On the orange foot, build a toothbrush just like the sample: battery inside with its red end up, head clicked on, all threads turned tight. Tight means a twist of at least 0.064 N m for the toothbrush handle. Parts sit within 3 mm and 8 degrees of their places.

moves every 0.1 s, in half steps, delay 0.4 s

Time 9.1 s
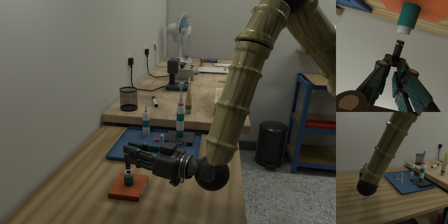C520 R478596424410500543457500410013e573491440

R500508500
R500506500
hold
hold
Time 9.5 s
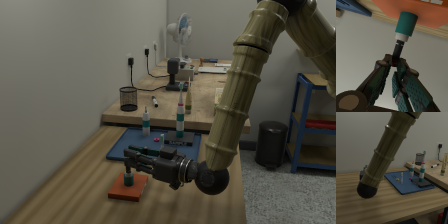C520 R478600424410500543457500410013e572493439

hold
R500512500e490510502
R500524500e483520497
R500530500e484524493
R502528500e486522492
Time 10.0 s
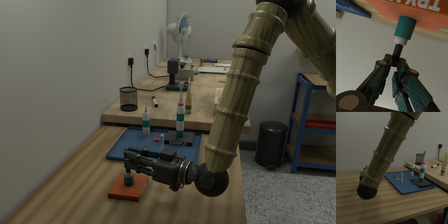C520 R478601424410500543457500410013e571494439

R502516500
R500504500500500500517
hold
hold
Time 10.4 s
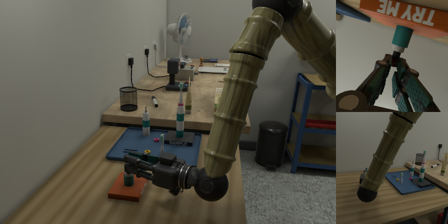C520 R478605424410500543457500410013e568497438

hold
R502496500500500500525
R500474500500502498500
R499452508497508492500e524460530
